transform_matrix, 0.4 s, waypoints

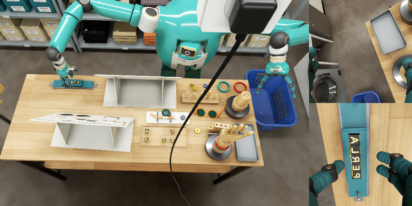R 263 -680 945, 0 3 -100, 100 1 0, 49, tips 0 -34 145, 12 33 147, -12 33 147. L 453 346 1170, 63 17 -76, -34 -82 -46, 126, tips 0 75 145, 12 -74 147, -12 -74 147. Base. Camera 961 -209 2066, -45 1 -89, -1 100 1
right matrix: -0.007 1.000 0.002 0.263 1.000 0.007 0.030 -0.680 0.030 0.002 -1.000 0.945; gripper: 0.049; thumb: 0.000 -0.034 0.145; index: 0.012 0.033 0.147; middle: -0.012 0.033 0.147
left matrix: 0.702 -0.339 0.627 0.453 -0.545 -0.822 0.165 0.346 0.459 -0.458 -0.762 1.170; gripper: 0.126; thumb: 0.000 0.075 0.145; index: 0.012 -0.074 0.147; middle: -0.012 -0.074 0.147
base: 0.000 0.000 0.000

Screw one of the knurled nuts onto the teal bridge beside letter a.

right matrix: -0.422 0.907 -0.006 0.374 0.906 0.422 0.027 -0.658 0.027 0.006 -1.000 1.014; gripper: 0.051
left matrix: 0.702 -0.339 0.627 0.453 -0.545 -0.822 0.165 0.346 0.459 -0.457 -0.762 1.170
